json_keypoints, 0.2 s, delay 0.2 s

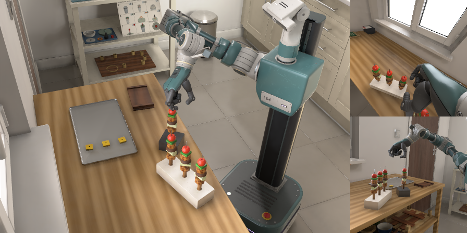R 512 -149 1020, 8 38 -92, 98 -21 0, 22, tips 16 21 106, 17 73 108, 6 44 74, -10 42 64, -22 41 58. Base. Camera 1335 469 1820, -61 -48 -63, -63 77 2
{"arm": {"points": [502.3, -194.0, 1130.7, 491.3, -144.2, 1020.0, 532.3, -153.2, 1019.9], "thumb": [16.1, 21.2, 106.4], "index": [16.7, 72.7, 107.6], "middle": [6.5, 43.7, 73.8], "ring": [-9.9, 41.7, 64.0], "little": [-21.9, 40.6, 57.9]}, "base": [0.0, 0.0, 0.000]}

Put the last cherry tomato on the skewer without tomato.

{"arm": {"points": [446.4, -179.8, 1155.3, 433.3, -134.7, 1042.8, 474.9, -142.7, 1042.8], "thumb": [16.1, 21.1, 106.4], "middle": [6.5, 43.7, 74.2], "ring": [-9.9, 40.4, 65.9], "little": [-21.9, 39.6, 58.9]}, "base": [0.0, 0.1, 0.000]}
